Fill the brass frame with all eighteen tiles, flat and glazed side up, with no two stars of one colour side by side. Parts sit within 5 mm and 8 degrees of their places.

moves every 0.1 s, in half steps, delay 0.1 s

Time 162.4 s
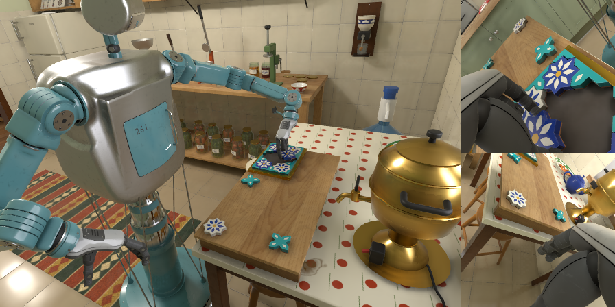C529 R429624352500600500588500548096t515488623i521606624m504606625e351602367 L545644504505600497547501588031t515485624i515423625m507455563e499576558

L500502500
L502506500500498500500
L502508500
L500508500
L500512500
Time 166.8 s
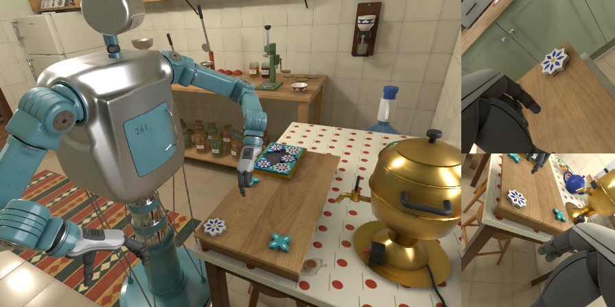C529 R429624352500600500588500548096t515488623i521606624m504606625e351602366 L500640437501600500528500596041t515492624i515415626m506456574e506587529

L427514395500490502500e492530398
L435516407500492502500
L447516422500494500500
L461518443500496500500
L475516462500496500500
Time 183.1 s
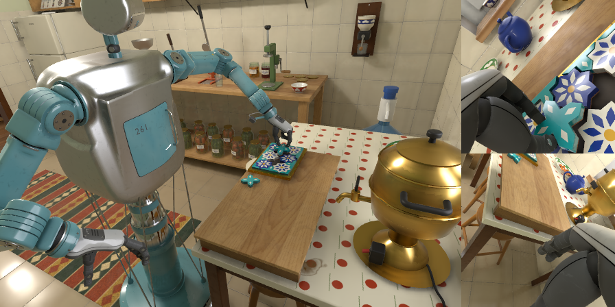C529 R429624352500600500588500548096t515488623i521606624m504606625e351602367 L547643519504600507410500545007t515468624i515436625m506456565e484561578

L500512502
L500512502
L500510500
L502508500
L502506500
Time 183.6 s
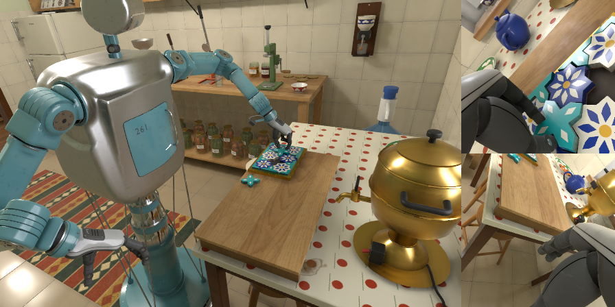C529 R429624352500600500588500548096t515488623i521606624m504606625e351602367 L547646519504600507410500545007t515468624i515436625m506456565e485562577

L500502500
hold
hold
hold
Lt500497499i501503499
Lt500501500i500501500
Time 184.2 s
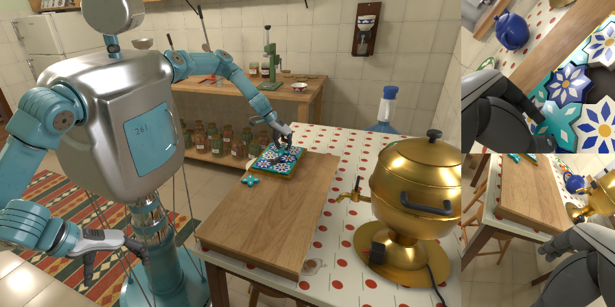C529 R429624352500600500588500548096t515488623i521606624m504606625e351602367 L547646519504600507410500545007t515468624i515436625m506456565e485562577

Li500499500
Lt500502500i500498500
Lt500502500i500498500
Li500498500
Lt501503500i500499500m500500502
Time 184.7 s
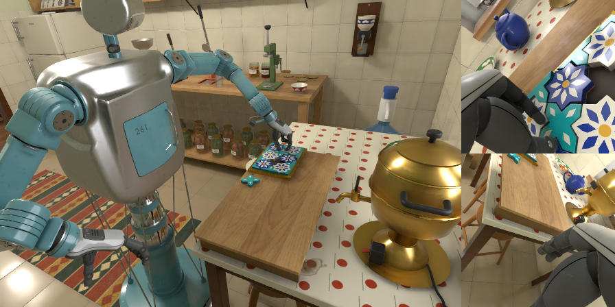C529 R429624352500600500588500548096t515488623i521606624m504606625e351602367 L547646519504600507410500545012t515471624i515433625m506456565e485562577

hold
L500496500m500500507
L500490500t500501500
L494482491498506500500t500503500i500497500m500500505
L482478476498518502500
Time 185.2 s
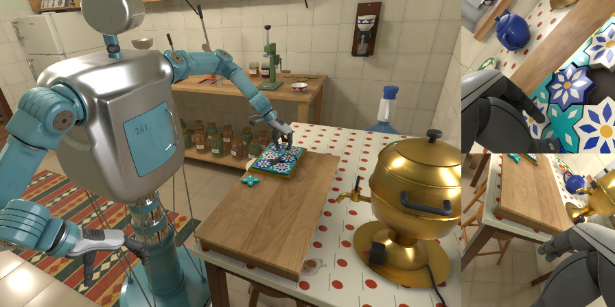C529 R429624352500600500588500548096t515488623i521606624m504606625e351602367 L547644518504600507411500546015t515474624i515432625m506456572e484561577

L470478457498532502500m500500502
L457480438498542502500
L448486424498552502500
L442490415497556504500
L440494412497558504500
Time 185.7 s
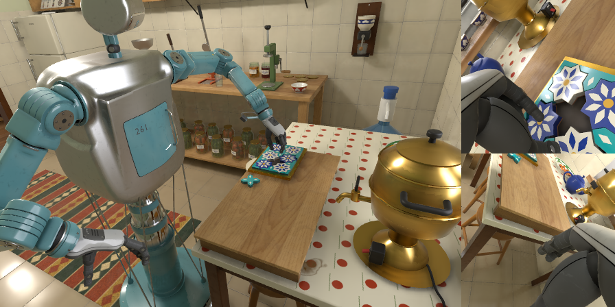C529 R429624352500600500588500548096t515488623i521606624m504606625e351602367 L535639502504600503435500576018t515476624i515430625m506457574e485562576

L438498412497558504500e530518471
L438504412499560504500
L440508412499560504500
L445516419499556504500
L453518429499548504500
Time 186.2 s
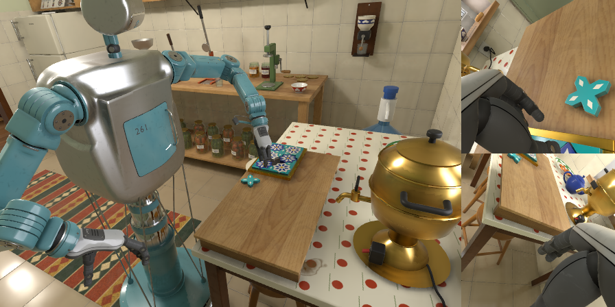C529 R429624352500600500588500548096t515488623i521606624m504606625e351602367 L519641479502600500483500598018t515476624i515430625m506457574e494569567

L462520445499538504500
L475520464500528502500
L486516481500516502500
hold
L500502498
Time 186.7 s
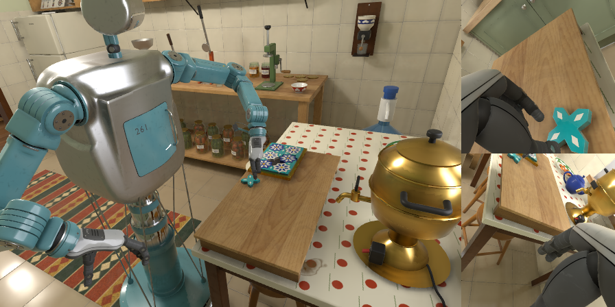C529 R429624352500600500588500548096t515488623i521606624m504606625e351602367 L513645470499600500505500600018t515476624i515430625m506457574e499574559

hold
hold
L500510500
L500522500
L500528500
L500524500
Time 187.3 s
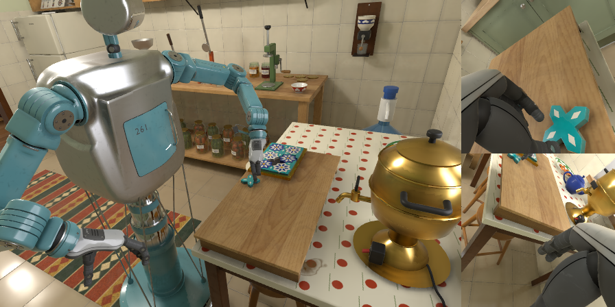C529 R429624352500600500588500548096t515488623i521606624m504606625e351602367 L513649470499600500504500600018t515476624i515430625m506457574e499575559

L500518502
L500510500t500497500i500501500
Lt500495500i500503500
Lt500495500
Lt500495500i500503500
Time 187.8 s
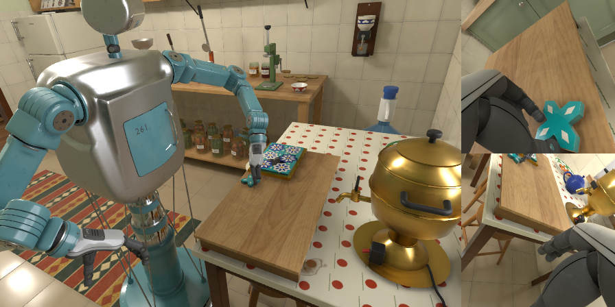C529 R429624352500600500588500548096t515488623i521606624m504606625e351602367 L513651470499600500504500600013t515472624i516432625m506457574e498577558

Lt500496500i500503500
Lt500496500i500503500
Lt500496500i500504500
Lt500501500i500501500
Lt500497499i500503499
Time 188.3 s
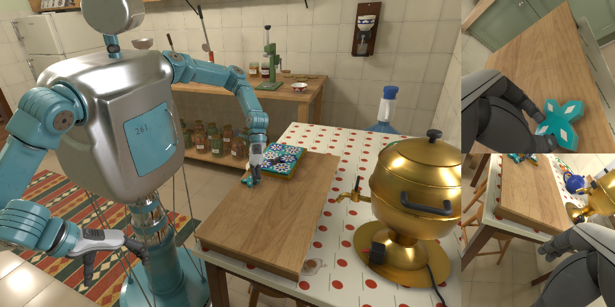C529 R429624352500600500588500548096t515488623i521606624m504606625e351602367 L513651470499600500504500600008t515469625i516434625m506457574e498577558

Lt500494498i500505499m500500497
hold
L500490500t500494498i500505499m500500497
L502478502500502498500t501494499i501506499m500500497
L507468507498506498500m500500497
L515462515498512498500m500500497
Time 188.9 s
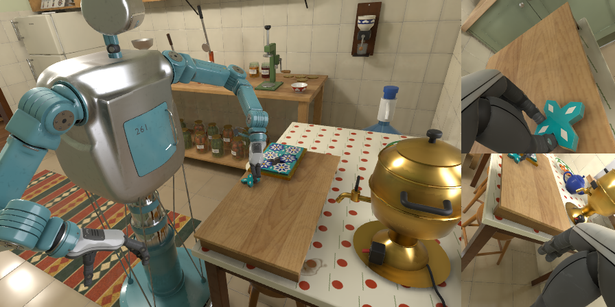C529 R429624352500600500588500548096t515488623i521606624m504606625e351602367 L514648471500600500505500600007t515467624i515435625m506456570e498575559

L532456531500520498500
L551456551501526496500t500494498m500500497
L570464569499532494500
L582480580497536493500
L578496577497534495500
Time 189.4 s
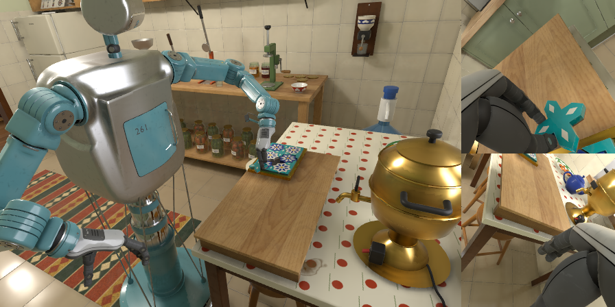C529 R429624352500600500588500548096t515488623i521606624m504606625e351602367 L526638483504600499527500596007t515467624i516435626m507456565e497569563

L566510567499530496500
L548516546499522496500
L531516529499514496500
L515510515500508498500
hold
